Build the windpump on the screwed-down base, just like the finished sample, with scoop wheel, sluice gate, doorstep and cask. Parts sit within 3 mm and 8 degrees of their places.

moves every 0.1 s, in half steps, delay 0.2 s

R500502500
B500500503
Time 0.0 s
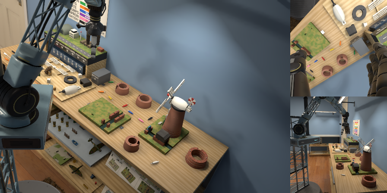C536 R452694619500600500482500598152t500408676i530590678m500590678r470590678e440574517

B500500511
B500500522
R496502499 B500500534
B500500544
B500500554
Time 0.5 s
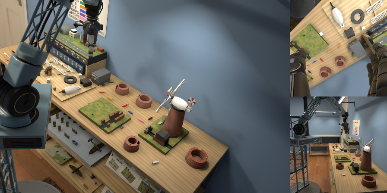C536 R446694622500600500478500598152t500408676i530590678m500590678r470590678e439575519

R498502501 B500500562
B500500569
B500500574
B500500577
B500500579
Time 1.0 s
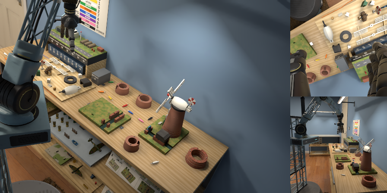C536 R410694630500600500458500591152t500408676i530590678m500590678r470590678e426575528

R499502498 B500500579
B500500578
B500500574
B500500568
B500500561
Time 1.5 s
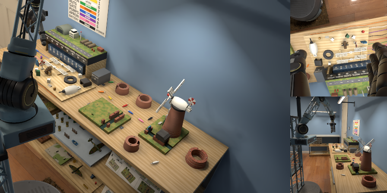C536 R362694630500600500435500576152t500408676i530590678m500590678r470590678e406574535

B500500552
B500500543
R503502501 B500500532
B500500522
R504502501
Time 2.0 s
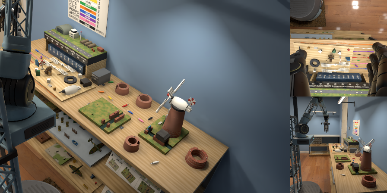C536 R330694622500600500422500562152t500408676i530590678m500590678r470590678e390574538

R504502501 B492500502
B478500499
R499500496 B462500499
B451500500
B445500500
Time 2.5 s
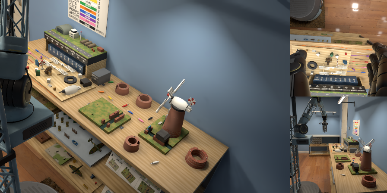C536 R323695617500600500420500560152t500408676i530590678m500590678r470590678e385575535

B446500500
B454500500
B467500500
B483500500
hold
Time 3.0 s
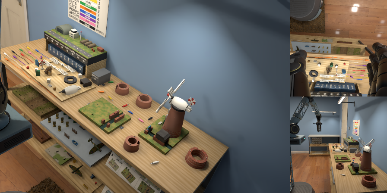C536 R307694596500600500420500560152t500408676i530590678m500590678r470590678e369574514

hold
hold
hold
hold
hold
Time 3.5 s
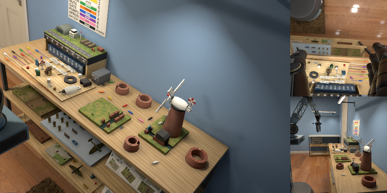C536 R306694594500600500420500560152t500408676i530590678m500590678r470590678e367574511

R505504502t500503500i500497500m500497500r500497500
R511508507t500506500i500494500m500494500r500494500
R520514516t500509500i500491500m500491500r500491500
R528518524499500503500t500510500i500490500m500490500r500490500
R537522532499502503500t500510499i500490499m500490499r500490499
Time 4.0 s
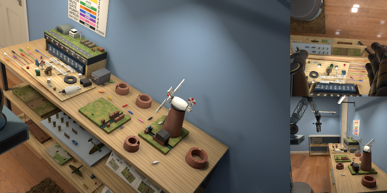C536 R307695595500600500420500560150t500412676i530585679m500585679r470585679e367575511

R545524537499502503500t500508499i500489499m500489499r500489499
R549528542499502503500t500507500i500489500m500489500r500489500
R551532543499502504500t500506500i500489500m500489500r500489500
R551532543t500507500i500489500m500489500r500489500
R551530543499502503500t500508500i500489500m500489500r500489500
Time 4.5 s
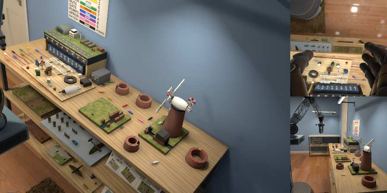C536 R318701604498600499421499561121t500425676i530569678m500569678r470569678e371578518

R551530543499502503500t500508499i500489500m500489500r500489500
R551532543t500509499i500489500m500489500r500489500
R551530543501500504500t500509500i500488500m500488500r500488500
R551530542499502504500t500510500i500488500m500488500r500488500
R551530543t500511500i500488500m500488500r500488500
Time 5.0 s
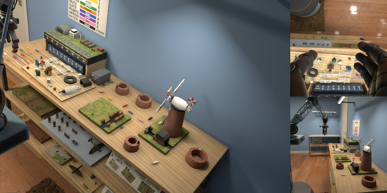C536 R331709616496600497421498562093t500436676i530552678m500552678r470552678e378585526

R551532543499502503500t500511500i500488500m500488500r500488500
R549530544t500510500i500488500m500488500r500488500
R551530543501502504500t500510500i500488500m500488500r500488500
R551532543t500511500i500495500m500495500r500495500
R551530543499502503500t500512500i500495500m500495500r500495500
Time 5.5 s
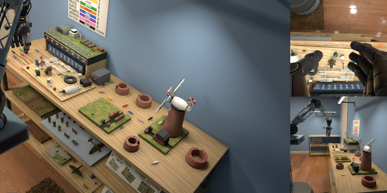C536 R344716627493600496422497563062t500449676i530535678m500535678r470535678e384593534

R551530543499502503500t500512500
R551532543t500512500
R551532542501500504500t500503500i500498500m500498500r500498500
R551530543499500504500t500511497i500493498m500493498r500493498
R554530545499502503500t500502500i500499500m500499500r500499500
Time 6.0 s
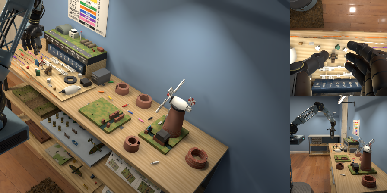C536 R356723638490599496423495564040t500465676i530528678m500528678r470528678e391602542

R551530543499502503500t500502500
R547530538501502502500t500508499i500498500m500498500r500498500
R544530535501502502500t500501501i500502501m500502501r500502501
R536530530
R525526523501500502500t500498501
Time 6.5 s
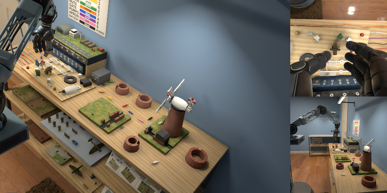C536 R369730649487599494424494565030t500471675i530525678m500525678r470525678e398614549

R515522514
R509516507i500501500m500501500r500501500
R503512503
hold
R502504499
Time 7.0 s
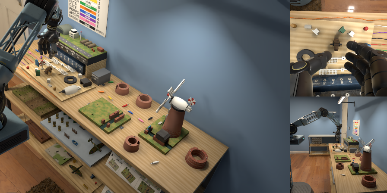C536 R374736654486599494424493565033t500471676i530527678m500527678r470527678e400622553

hold
hold
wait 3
R499502498
hold
R499502498
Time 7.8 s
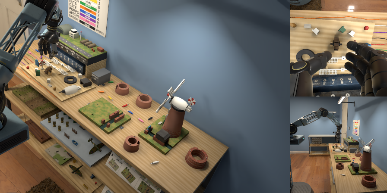C536 R374736654486599495424493565034t500471676i530528678m500528678r470528678e401622553

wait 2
R500506500
R500510500
R500518500
R500522500
R500530500
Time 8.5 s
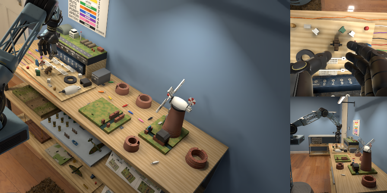C536 R374737653486599495424493565034t500471676i530528678m500528678r470528678e401622553

R500534500
R500538500
R500536500
R500536500
R502538499498500501500
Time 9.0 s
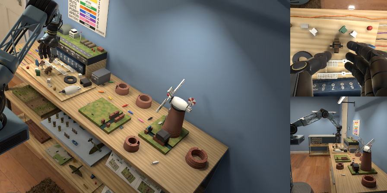C536 R374744654486599494424493565034t500471676i530528678m500528678r470528678e401626555

R502538499
R501536502
R500536500
R500536500
R502532499
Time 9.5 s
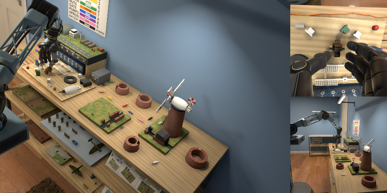C536 R374753654486599493424494565034t500471676i530528678m500528678r470528678e401632558

R500526500
R500520500
R500514500
hold
hold
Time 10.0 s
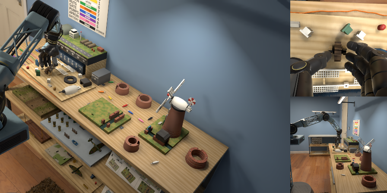C536 R374761654486599493424494565034t500471676i530528678m500528678r470528678e401636560

hold
Rt500504500i500496500m500496500r500496500
Rt500507500i500492500m500492500r500492500
Rt500510500i500489500m500489500r500489500
Rt500504499i500497499m500497499r500497499
Rt500505498i500499499m500499499r500499499
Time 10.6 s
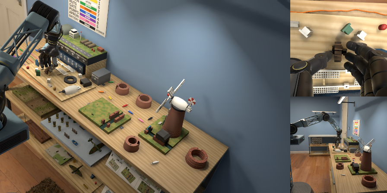C536 R374761654486599494424493565028t500473676i530525679m500525679r470525679e401636560

Rt500507498i500497499m500497499r500497499
Rt500507498
Rt500501501i500498500m500498500r500498500
Rt500500501
Rt500510496i500495498m500493497r500495498
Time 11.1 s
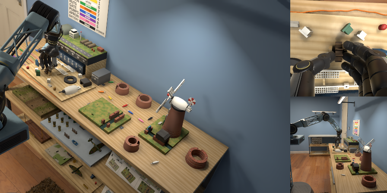C536 R374761654486599494424493565014t500481675i530518677m500519678r470518677e401636560

Rt500520490i500490496m500489495r500490496
Rt500521490m500488496
Rt500517492m500487496
Rt500514494i500499500m500485495r500498500
Rt500512495i500501501m500483494
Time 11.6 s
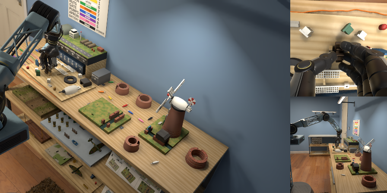C536 R374761654486599494424494565011t500486673i530510675m500520678r470509674e401636560

Rt500511496i500502502m500484495r500501501
Rt500510496
R499502503t500509497m500486496r500502501
R499500503t500508497i500503501m500490497r500502501
R498494501t500507498r500503501
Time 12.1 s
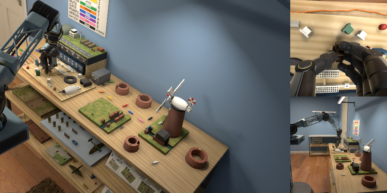C536 R375761653486599494424493565011t500486674i530510675m500520678r470508675e401636560

R498484501t500505498i500504501m500491497
R498474501t500504498i500503501m500492497r500503501
R500468500t500504499m500491497
R502472499i500501501m500489497r500501501
R502478499t500502500i500502501m500491497r500502501
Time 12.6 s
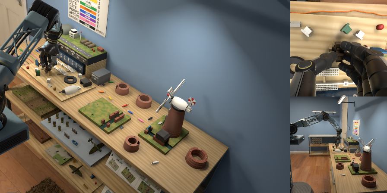C536 R374757654486599494424493565012t500485674i530512676m500520679r470511676e401634559

R500488500
Rt500502499m500494498
R500500500t500502499
hold
Rt500502499
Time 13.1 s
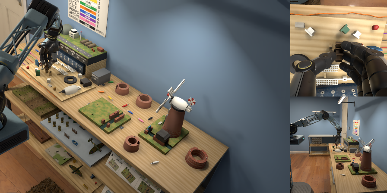C536 R374752654486599494424493565012t500483675i530514677m500519678r470513677e401631558

R505500496
R511496490
R527488480
R542480468501500497500t500504499
R559474458501500496500i500499500
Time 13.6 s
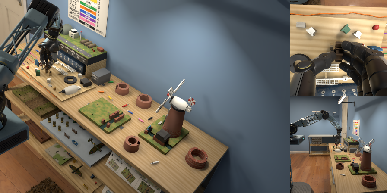C536 R375752653486599494424493565013t500482675i530514677m500518678r470513677e401630557

R573468443501500496500
R588468435500500494500m500494498
R596470428500498494500
R598476428500498494500
R599478425500498494500
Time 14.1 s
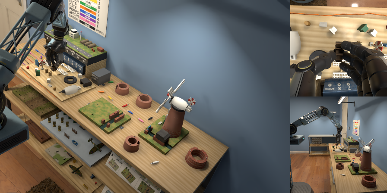C536 R391745641490599495424495565012t500483676i530514677m500518678r470513677e409617548

R601480424500500494500
R601482424500500494500
R601486426500500494500
R601488424500500494500
R601492424500498494500
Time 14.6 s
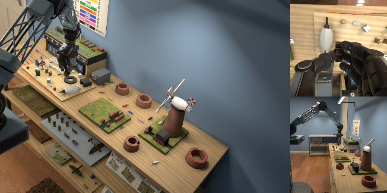C536 R417739623495600496423499564012t500483676i530514677m500518678r470514677e419602533

R601496424500498494500
R601504424498500494500
R601508424500500494500t500503499
R601512424500500494500
R601514424500500494500
